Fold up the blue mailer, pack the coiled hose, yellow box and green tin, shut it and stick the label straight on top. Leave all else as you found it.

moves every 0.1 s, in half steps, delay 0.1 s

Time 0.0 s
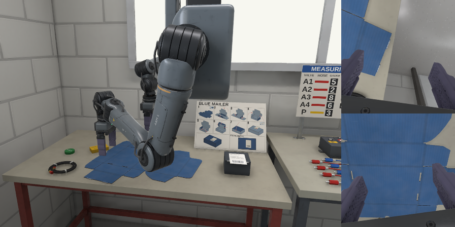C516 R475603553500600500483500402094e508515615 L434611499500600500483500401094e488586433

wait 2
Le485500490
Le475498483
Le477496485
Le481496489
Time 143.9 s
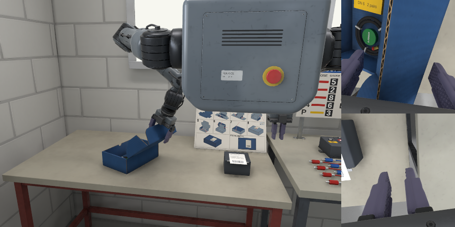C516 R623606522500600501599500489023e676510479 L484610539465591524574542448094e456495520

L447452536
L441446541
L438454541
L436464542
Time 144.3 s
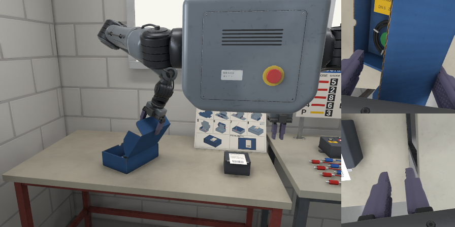C516 R623606522500600501599500489023e676510479 L472600547466591524575542448094e443493512

L438472544
L439474543e465510470
L438482544501498502500e466516471
L435498544e475518479
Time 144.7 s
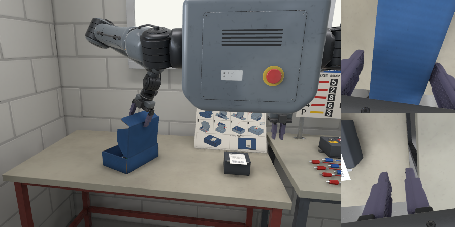C516 R623606522500600501599500489023e676510479 L460594555466591524575542448094e433492504

L438512544e482522484
L439522543e482534484
L455518530e488530492
L479508512e495512497
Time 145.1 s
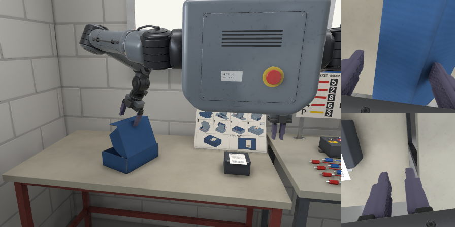C516 R623606522500600501599500489023e676510479 L446596565465591523575542449094e429498500

Le497502497
hold
hold
L494520505500500500500
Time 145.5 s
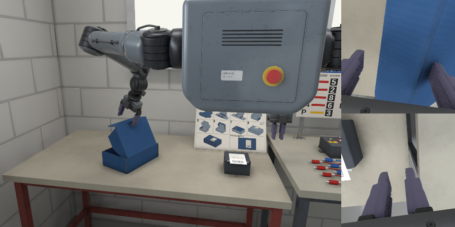C516 R623606522500600501599500489023e676510479 L443597567465591524575542449094e428499499

L485554513497500497500e504534507
L483562511494500492500
L489544506490500485500
L495528504488502479500
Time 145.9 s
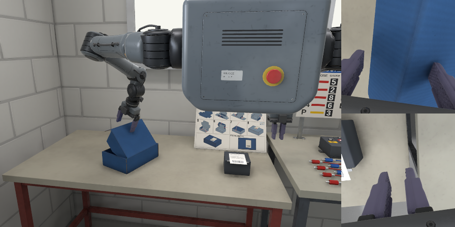C516 R623606522500600501599500489023e676510479 L440606568468592521576539448093e429504501

L497524503487502477500
L498526501486500480500
L500526500489500483500
L502524499489500483500
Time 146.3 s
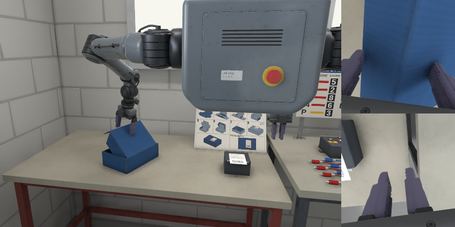C516 R623606522500600501599500489023e676510479 L440613569485598510581518444093e429507501

L502524499489500483500
L503530497489500483500
L508536494489500483486
L508534494486500480500
